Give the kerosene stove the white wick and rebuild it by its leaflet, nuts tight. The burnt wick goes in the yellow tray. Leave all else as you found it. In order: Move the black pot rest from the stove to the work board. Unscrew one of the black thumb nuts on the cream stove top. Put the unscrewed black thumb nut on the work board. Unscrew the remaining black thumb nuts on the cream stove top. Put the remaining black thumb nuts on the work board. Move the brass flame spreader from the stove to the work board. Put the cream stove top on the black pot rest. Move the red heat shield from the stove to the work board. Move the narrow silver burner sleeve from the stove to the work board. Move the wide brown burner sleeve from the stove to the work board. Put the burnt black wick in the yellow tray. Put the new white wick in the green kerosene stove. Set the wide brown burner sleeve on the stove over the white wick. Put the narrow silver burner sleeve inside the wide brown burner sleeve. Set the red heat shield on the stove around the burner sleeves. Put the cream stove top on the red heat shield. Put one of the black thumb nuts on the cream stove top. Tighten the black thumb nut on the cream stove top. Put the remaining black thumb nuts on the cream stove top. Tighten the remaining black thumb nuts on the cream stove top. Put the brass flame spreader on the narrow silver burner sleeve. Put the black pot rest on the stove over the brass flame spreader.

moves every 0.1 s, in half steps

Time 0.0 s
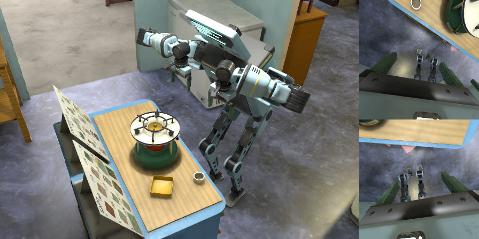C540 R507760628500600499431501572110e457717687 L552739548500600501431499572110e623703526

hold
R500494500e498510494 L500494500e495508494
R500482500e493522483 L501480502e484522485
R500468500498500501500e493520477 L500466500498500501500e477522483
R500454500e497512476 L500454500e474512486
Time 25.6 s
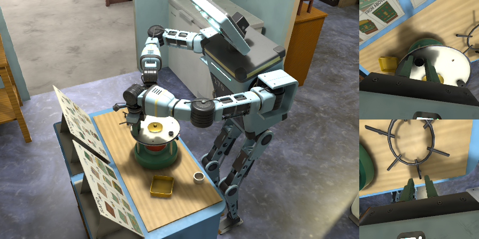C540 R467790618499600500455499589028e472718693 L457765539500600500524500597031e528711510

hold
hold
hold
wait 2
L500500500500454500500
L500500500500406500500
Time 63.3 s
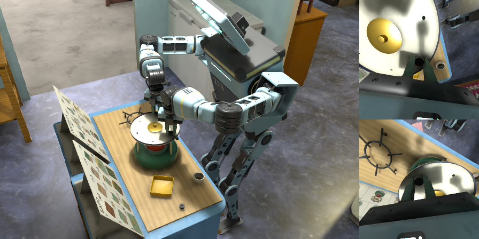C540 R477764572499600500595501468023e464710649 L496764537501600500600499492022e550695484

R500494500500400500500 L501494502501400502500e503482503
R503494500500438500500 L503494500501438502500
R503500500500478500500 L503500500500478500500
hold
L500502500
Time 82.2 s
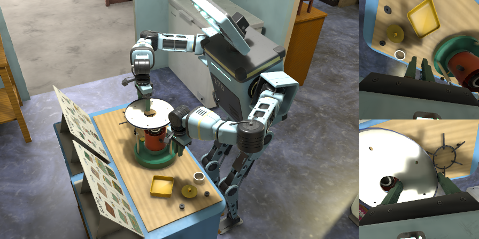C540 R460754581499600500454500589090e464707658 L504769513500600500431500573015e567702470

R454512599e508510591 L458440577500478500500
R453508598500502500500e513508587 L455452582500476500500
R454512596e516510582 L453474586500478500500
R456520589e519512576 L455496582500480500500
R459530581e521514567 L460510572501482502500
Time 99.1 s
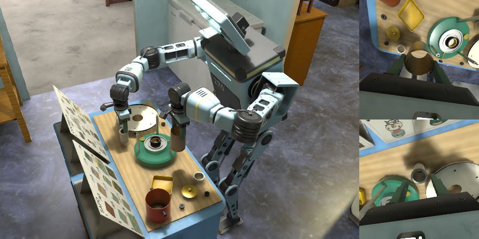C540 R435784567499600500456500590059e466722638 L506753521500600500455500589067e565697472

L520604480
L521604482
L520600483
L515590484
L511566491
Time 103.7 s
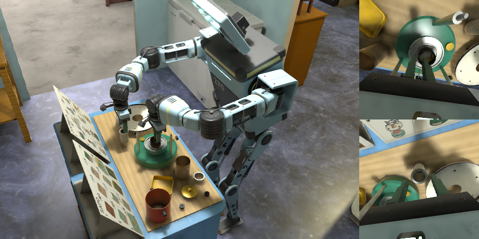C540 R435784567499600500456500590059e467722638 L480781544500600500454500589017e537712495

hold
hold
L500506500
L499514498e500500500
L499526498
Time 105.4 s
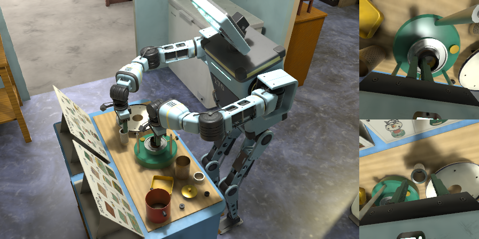C540 R435784567499600500456500590059e467722638 L480788544500600500454500589010e536715496

L500500500500500500497
hold
hold
hold
L500494500
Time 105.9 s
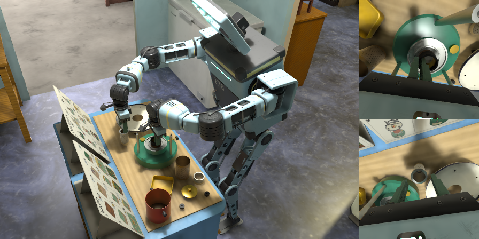C540 R435784567499600500456500590059e467722638 L480788544500600500454500589006e536715496

L500490500
L500480500
L499474498
L500470497
L502468499
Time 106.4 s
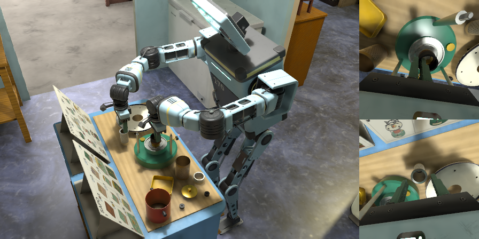C540 R435784567499600500456500590059e467722638 L480781544500600500454500589006e537712495

L500464500
L500464500500500500497
L500466494
L502470485
L507486462
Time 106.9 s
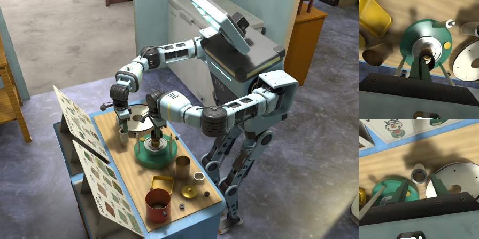C540 R435784567499600500456500590059e467722638 L480773542500600500454500589004e538708494

L511504437
L516522415500500500508
L518532402
L518538396500502500500e548512452
L518538396
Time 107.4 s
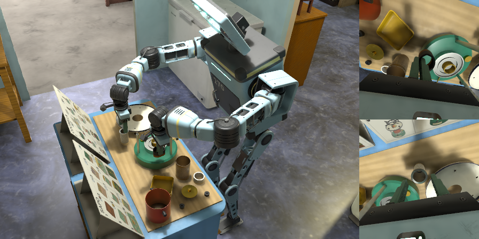C540 R435784567499600500456500590059e466722638 L485780516500600500455500589004e549710481

L518536396
L518538399
L516542406
L514544419
L511540443
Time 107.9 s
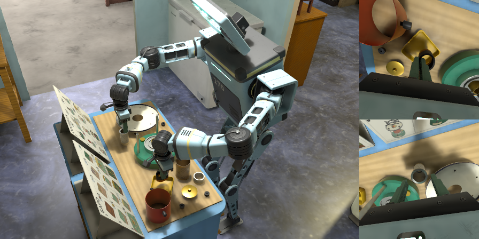C540 R435784567499600500456500590059e466722638 L489790493500600501455499589004e561716473

L506532468
L501518486
hold
hold
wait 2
L500508500
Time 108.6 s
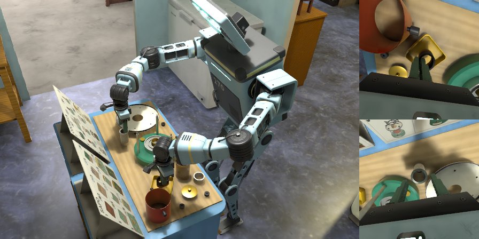C540 R435784567499600500456500590059e466722638 L490794489500600500455500589004e562718472

L500520500
L501538502
L500546500
L500538500
L500520500
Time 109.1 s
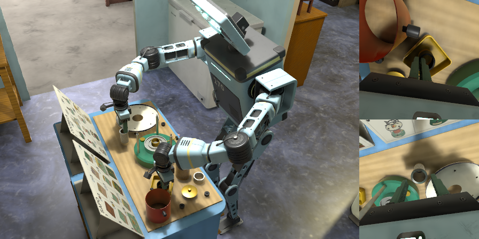C540 R435784567499600500456500590059e466722638 L490803489500600500454500589004e561723474

L500508500
hold
hold
hold
L501508502500502500512
hold
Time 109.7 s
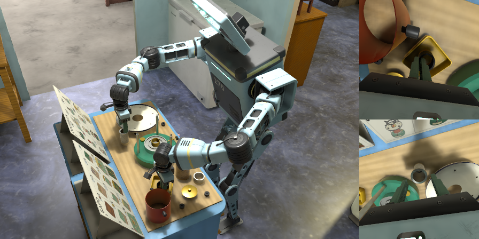C540 R435784568499600500456500590059e466722638 L490803489499600500455500589004e561723474

hold
L499500498
hold
L500492500
L500484500
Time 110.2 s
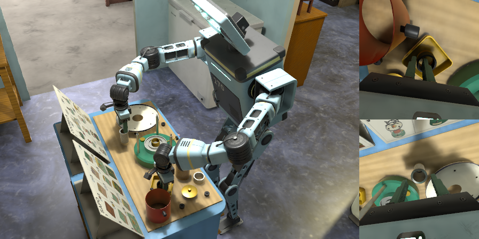C540 R435783567499600500456500590059e466722638 L490804489499600500455500589016e561723474

L503468500
L510456502e509470492
L527446506
L549442513
L571442520
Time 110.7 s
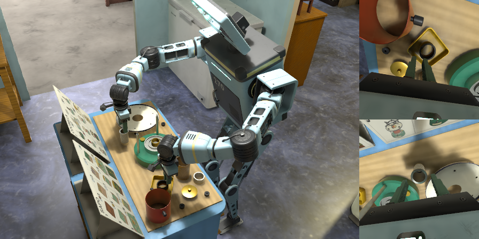C540 R435784568500600500456500590059e467722638 L496792490499600500455500589016e567716470

L582444524
L592456526
L596472528
L593504527
L586534525e553508488
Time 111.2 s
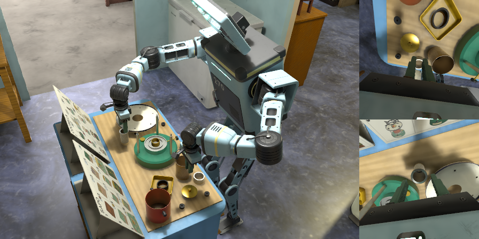C540 R435783567499600500456500590059e467722638 L520783498499600500455500589016e587712463

L572560522
L554568516
L533558511
L518542505
L507522502
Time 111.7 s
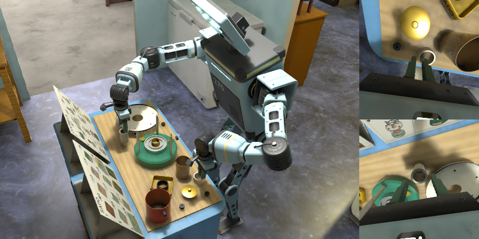C540 R435783567499600500456500590059e466722638 L533798502500600500455500589016e593717461

hold
L500500500
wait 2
L498506501
L498514501
L498524501
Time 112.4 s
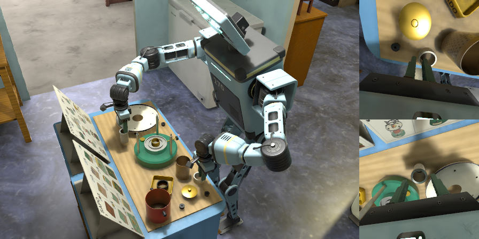C540 R435784567499600500456500590059e466722638 L533801502500600500455500589016e593718461

L498530501
L500524500
L500512500
L500504500
hold
hold
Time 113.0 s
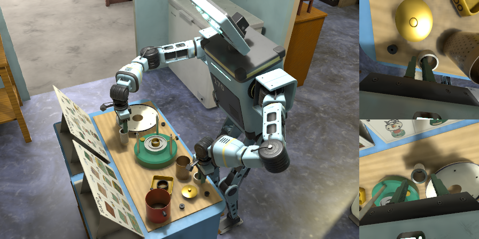C540 R435784567499600500456500590059e466722638 L533805502500600500455500589016e592721462

L499500498500500500497
hold
L500500500500500500497
hold
L500500500499500498497
